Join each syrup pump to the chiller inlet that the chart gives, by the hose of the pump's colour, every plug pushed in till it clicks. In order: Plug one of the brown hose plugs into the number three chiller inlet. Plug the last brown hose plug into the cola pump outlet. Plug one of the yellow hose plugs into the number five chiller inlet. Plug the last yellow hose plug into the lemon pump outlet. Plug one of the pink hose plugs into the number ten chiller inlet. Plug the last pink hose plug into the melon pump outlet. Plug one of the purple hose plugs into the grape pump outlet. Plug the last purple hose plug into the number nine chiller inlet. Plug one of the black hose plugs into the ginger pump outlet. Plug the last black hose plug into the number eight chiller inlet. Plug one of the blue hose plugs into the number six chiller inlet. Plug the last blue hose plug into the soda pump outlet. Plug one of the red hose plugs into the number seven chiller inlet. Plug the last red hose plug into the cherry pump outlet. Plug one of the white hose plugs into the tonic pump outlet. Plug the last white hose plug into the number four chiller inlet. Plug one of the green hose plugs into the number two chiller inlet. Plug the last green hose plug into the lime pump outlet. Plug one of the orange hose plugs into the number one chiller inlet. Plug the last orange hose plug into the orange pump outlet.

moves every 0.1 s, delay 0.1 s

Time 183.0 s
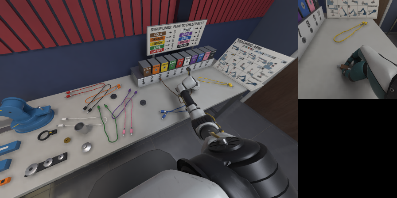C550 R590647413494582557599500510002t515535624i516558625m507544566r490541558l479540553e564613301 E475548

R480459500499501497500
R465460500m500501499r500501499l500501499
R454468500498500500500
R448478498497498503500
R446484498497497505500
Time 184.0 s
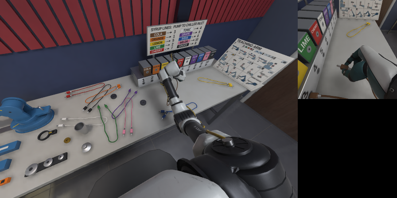C550 R551625412486585551598507516002t515535624i516558625m507545563r490542556l478542551e542613309 E475548

R447488493497494506500
R446488493497493506500
R445488493497492506500
R446489494498491507500
R445489495498490507500
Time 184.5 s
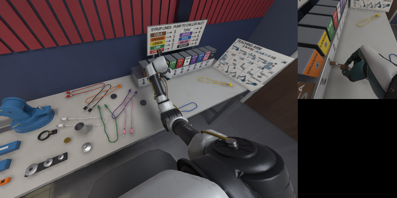C550 R523620409471585544595519527002t515535624i516558625m507545563r490542556l478542551e525611310 E475548

R453492497499491505500
R465494501500492503500
R481498503500495502500
R491498502
hold
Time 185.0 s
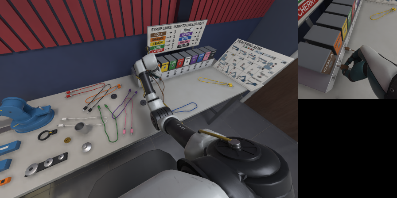C550 R503617409459583538588526539002t515535624i516558625m507545563r490542556l478542551e514608310 E475548

R500498498501500500500
hold
hold
hold
hold
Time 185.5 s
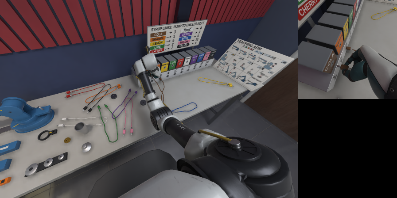C550 R502617409458583538588526540002t515535624i516558625m507545563r490542556l478542551e514608310 E475548

hold
R499498500
R498499502501504500500
R497499505502507500500
R496499506502506500500
R495498506
R496498505
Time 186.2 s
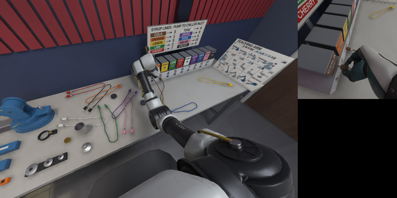C550 R502617411461582542590526534002t515535624i516558625m507545563r490542556l478542551e512607310 E475548

R497498504
R498497503
R498497503
R498498502
R497498502
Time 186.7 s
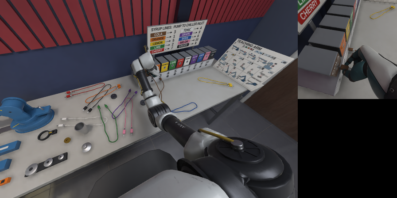C550 R500617414461582542591526534002t514535624i516558625m507545563r490542556l478542551e511604312 E475548

R497498502
Rt507532484r499501500
hold
hold
R496498501500501500500t508533484i507467482
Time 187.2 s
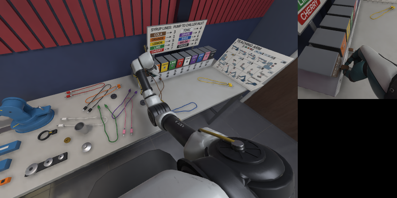C550 R500617415461582542591525534002t513535623i516558625m507545563r490543556l478542551e510603313 E475548

R494498502499503500500
R492498503499504500500t509534483i507466481
R493498503499505499500
R493498503500504499500
R493498504500504500500
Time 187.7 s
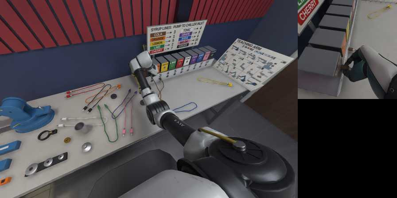C550 R499617415464583543593525528001t513535623i516558625m507545563r490543556l478542551e508601314 E475548

R492499505499504500500
hold
R493499505500501501500
R493499505501500501500
Rt511533483
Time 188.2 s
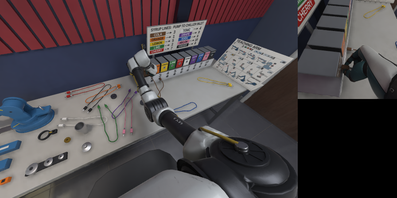C550 R498617416468584543594525522001t512536623i516559625m507545563r490543556l478542551e506598316 E475548

Rt507533484
hold
hold
R494500505500501500500
R493500506500502500500
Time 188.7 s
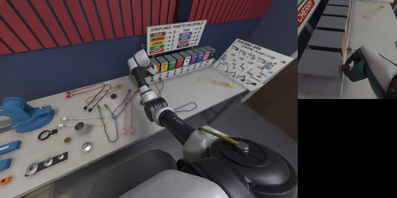C550 R498617417468584544595525521000t510538623i516560625m507545563r490543556l478542551e506597316 E475548

R493500505500502500500
R492500505500502501500
R491500506500502501500t510531485
R491500506500502500500
R491500507500501500500
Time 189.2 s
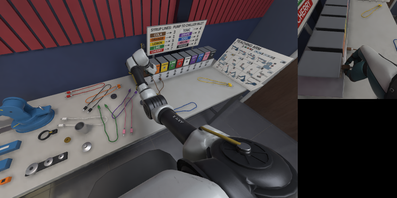C550 R497617418471585544596524516000t509538622i516560625m507545563r490543556l478542551e504594318 E475548

hold
R492500506501500501500
hold
hold
R495501504502493501500t508523490i505471487
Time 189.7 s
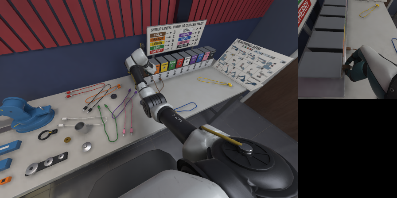C550 R497617418473585545596524513000t508539622i515561626m507545563r490543556l478542551e504592319 E475548

R498501502503488502500t503508498i502490497
R502500500504485502500t500499500i500501500
R503500499504486502500t500497500i499503500
R503500498503490501500t500495500i499504500
R502498497t504489501i499507499m500498503r500498504l501498504
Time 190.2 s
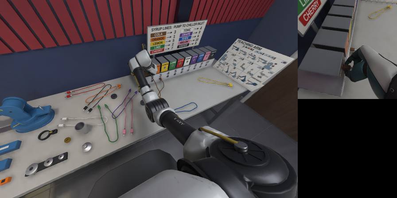C550 R498617417463583543592525530003t508536622i516563626m507545563r490543556l478542551e509599315 E475548

R504491495500499500500t507488501i500504499m500497505r500499503l500499503
R505484493t506492502m500499507r500498506l501498506
R509477490t503498501m499500506r500500504l500499503
R513473488500499499500m499501505r500500504l500500503
R527473488500494494500m500500502r500500502l500500502
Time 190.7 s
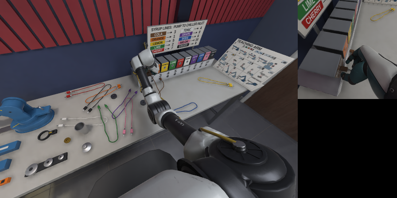C550 R501612415461582542591525534017t514524624i515569625m507543570r490541562l478539556e511601314 E475548

R541478489500489488500m500501502r500500502l501499502
R553487491499488485500r500500502l501500501
R557494492498490484500m500501502l501500501
R559498492497492483500r500499501
R558498491497493482500
